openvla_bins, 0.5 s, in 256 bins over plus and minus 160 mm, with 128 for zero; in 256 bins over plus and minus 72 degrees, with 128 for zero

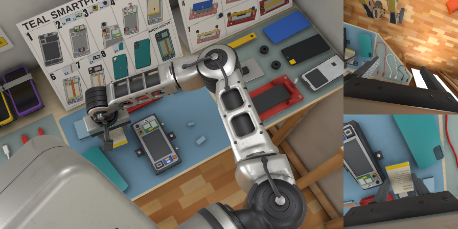R -169 52 987, 0 39 92, -92 35 -15, 57. L -371 225 660, 1 39 92, -84 50 -21, 110. Base. Camera 981, 0 -39 -92

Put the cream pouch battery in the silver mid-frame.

207 144 123 128 124 120 122 128 128 128 128 128 128 255 128 128 128
